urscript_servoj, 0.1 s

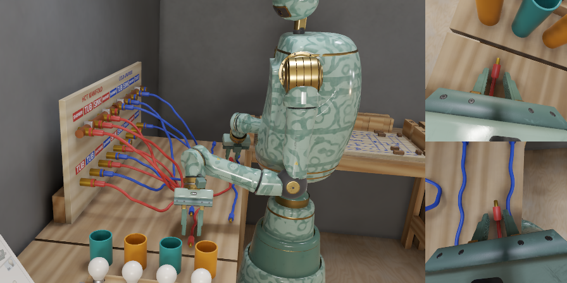R joints -20 7 -22 127 12 -129 138, 242 -258 831, 15 -48 -86, -97 -25 -2, 30. L joints -1 7 2 111 25 -134 136, 321 387 831, -5 51 -86, 100 9 0, 32. Torso joints 394. Base. Camera 193 1431 1460, 8 -94 -32, -99 -10 6
servoj([-0.3456, 0.1213, -0.3844, 2.2176, 0.2181, -2.2549, 2.4031]) # right
rq_move(185) # right
servoj([-0.0262, 0.1161, 0.0374, 1.9367, 0.4320, -2.3378, 2.3817]) # left
rq_move(180) # left
set_torso([0.394])
set_base([0.000, 0.000, 0.0000])

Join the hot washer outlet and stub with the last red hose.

servoj([-0.3398, 0.1557, -0.3857, 2.1838, 0.2274, -2.2126, 2.4171]) # right
servoj([-0.0351, 0.1463, 0.0241, 1.9069, 0.4366, -2.2929, 2.3923]) # left
set_base([0.000, 0.000, -0.0001])
